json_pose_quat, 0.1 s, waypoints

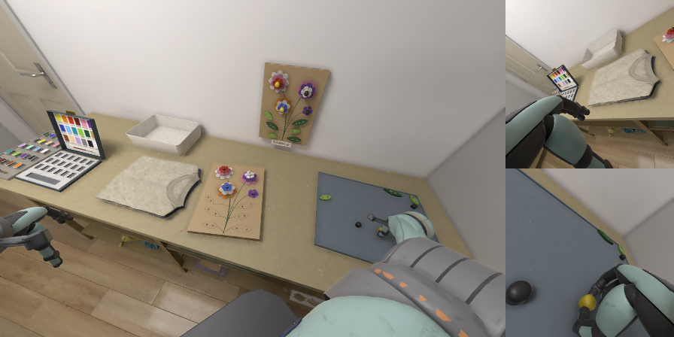R 106 -632 11, 0 1 -100, 19 -98 -1, 7, tips 15 25 90, 15 52 92, 6 37 54. L 419 206 253, 0 0 -100, -100 0 0, 81, tips 13 10 103, 18 -89 104, 3 -90 105. Base. Head -30 40. Camera 112 -43 607, 60 -38 -70, -50 -87 5
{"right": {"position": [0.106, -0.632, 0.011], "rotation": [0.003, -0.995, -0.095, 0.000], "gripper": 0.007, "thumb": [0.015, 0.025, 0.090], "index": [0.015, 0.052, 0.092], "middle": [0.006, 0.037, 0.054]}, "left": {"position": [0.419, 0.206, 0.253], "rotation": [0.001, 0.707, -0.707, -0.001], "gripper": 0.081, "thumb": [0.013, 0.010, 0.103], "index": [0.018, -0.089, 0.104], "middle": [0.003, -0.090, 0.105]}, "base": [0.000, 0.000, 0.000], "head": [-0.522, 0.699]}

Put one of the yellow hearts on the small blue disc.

{"right": {"position": [0.114, -0.630, 0.050], "rotation": [-0.002, -0.995, -0.095, 0.001], "gripper": 0.000, "thumb": [0.015, 0.029, 0.088], "index": [0.016, 0.047, 0.090], "middle": [0.006, 0.038, 0.052]}, "left": {"rotation": [0.001, 0.707, -0.707, 0.000]}, "head": [-0.519, 0.699]}
